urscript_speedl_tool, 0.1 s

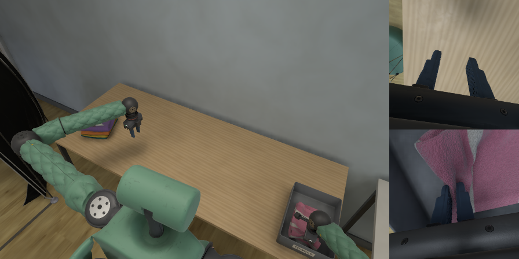R 565 1283 555, 4 100 8, 48 -9 87, 9. L -336 1091 1086, 0 100 0, 48 0 87, 38. Base. Camera 1332, 1 70 72, 100 -1 0

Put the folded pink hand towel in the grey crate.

speedl(in_tool([0.000, 0.000, 0.000, 0.00, 0.00, 0.00]), a=5) # right
rq_move(243) # right
speedl(in_tool([0.000, 0.000, 0.000, 0.00, 0.00, 0.00]), a=5) # left
rq_move(166) # left
set_base([0.000, 0.000, 0.00])
